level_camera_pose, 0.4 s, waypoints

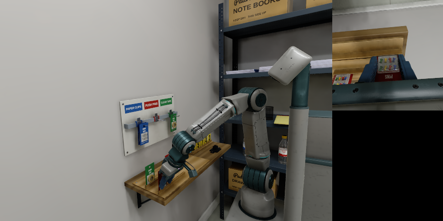R -24 426 713, -36 89 29, -62 0 -78, 41. Camera 470, -1 15 99, 100 5 0
R494606428464589529438500422041

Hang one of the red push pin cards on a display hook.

R495596433464589529437500422039
